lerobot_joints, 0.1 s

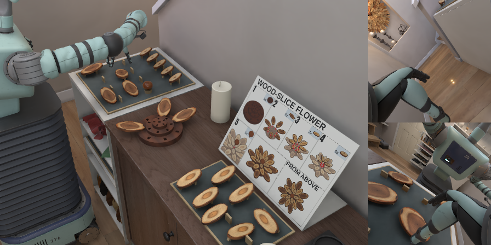R joints 103 24 -81 53 -113 148 6, 499 -43 897, -8 -17 -98, -99 13 6, 77, tips 13 -7 104, 18 81 107, 3 85 105. L joints -52 31 53 134 100 -68 -4, 179 492 808, 0 0 -100, -100 0 0, 81, tips 13 10 103, 18 -89 104, 3 -90 105. Torso joints 165. Base. Camera -77 -1558 1816, 40 67 -62, 85 -52 -1
{"right_j1.pos": 103.0, "right_j2.pos": 23.7, "right_j3.pos": -81.3, "right_j4.pos": 53.2, "right_j5.pos": -113.3, "right_j6.pos": 147.6, "right_j7.pos": 5.8, "right_grip.pos": 96, "right_thumb_x.pos": 12.5, "right_thumb_y.pos": -6.6, "right_thumb_z.pos": 104.5, "right_index_x.pos": 17.6, "right_index_y.pos": 81.3, "right_index_z.pos": 106.6, "right_middle_x.pos": 3.4, "right_middle_y.pos": 85.3, "right_middle_z.pos": 105.4, "left_j1.pos": -52.3, "left_j2.pos": 30.8, "left_j3.pos": 53.4, "left_j4.pos": 134.1, "left_j5.pos": 100.4, "left_j6.pos": -68.4, "left_j7.pos": -4.4, "left_grip.pos": 100, "left_thumb_x.pos": 12.8, "left_thumb_y.pos": 10.4, "left_thumb_z.pos": 103.3, "left_index_x.pos": 17.8, "left_index_y.pos": -89.1, "left_index_z.pos": 104.3, "left_middle_x.pos": 3.4, "left_middle_y.pos": -89.5, "left_middle_z.pos": 105.2, "t1.pos": 164.6, "forward.pos": 0.0, "left.pos": 0.0, "turn_left.pos": 0.0}

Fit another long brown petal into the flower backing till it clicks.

{"right_j1.pos": 102.4, "right_j2.pos": 22.9, "right_j3.pos": -81.1, "right_j4.pos": 52.0, "right_j5.pos": -113.5, "right_j6.pos": 146.7, "right_j7.pos": 6.4, "right_grip.pos": 96, "right_thumb_x.pos": 12.7, "right_thumb_y.pos": -6.0, "right_thumb_z.pos": 104.5, "right_index_x.pos": 17.7, "right_index_y.pos": 85.7, "right_index_z.pos": 104.9, "right_middle_x.pos": 3.3, "right_middle_y.pos": 85.9, "right_middle_z.pos": 104.8, "left_j1.pos": -52.3, "left_j2.pos": 30.8, "left_j3.pos": 53.4, "left_j4.pos": 134.0, "left_j5.pos": 100.5, "left_j6.pos": -68.3, "left_j7.pos": -4.4, "left_grip.pos": 100, "left_thumb_x.pos": 12.7, "left_thumb_y.pos": 10.3, "left_thumb_z.pos": 103.3, "left_index_x.pos": 17.8, "left_index_y.pos": -89.0, "left_index_z.pos": 104.3, "left_middle_x.pos": 3.4, "left_middle_y.pos": -89.5, "left_middle_z.pos": 105.3, "t1.pos": 164.6, "forward.pos": 0.1, "left.pos": 0.1, "turn_left.pos": 0.0}
